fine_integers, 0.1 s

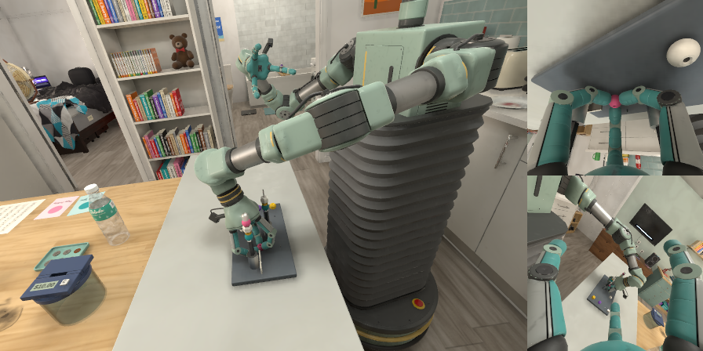R 397 -149 377, -10 99 -7, 98 11 13, 142, tips 0 -82 147, 71 41 147, -71 41 147. L 557 224 19, -29 28 -92, -15 -96 -24, 13, tips 0 15 132, 13 -7 133, -12 -7 133. Base. Camera 611 660 492, -16 -85 -51, -96 25 -11
39712,-14884,37694,-11054,-14042,-11980,14210,0,-8183,14668,7069,4080,14675,-7071,4080,14674,55747,22377,1891,-28362,1574,4457,1338,0,1497,13216,1272,-747,13256,-1245,-711,13274,0,0,0

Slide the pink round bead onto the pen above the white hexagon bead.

39715,-14884,37692,-11054,-14038,-11979,14210,0,-8180,14669,7067,4079,14675,-7068,4079,14675,55747,22371,1850,-28360,1576,4463,0,0,1168,12984,827,-480,12905,-545,-311,12874,-8,0,0
